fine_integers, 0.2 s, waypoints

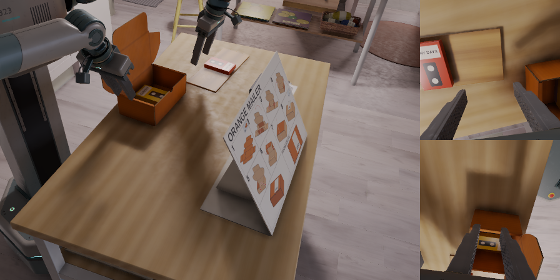R 472 52 164, -11 42 -90, -97 -25 0, 34. L 430 438 109, -24 -6 -97, 22 -98 1, 80. Base. Camera 1172 -490 768, -44 60 -67, 78 63 6
47190,5223,16363,-22290,17273,5153,3447,42973,43826,10897,30637,3403,-3826,7975,0,0,0

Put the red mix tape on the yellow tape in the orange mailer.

47178,5230,16382,-22291,17271,5150,3447,43372,50757,10109,30741,3175,-3746,7975,21,4,3
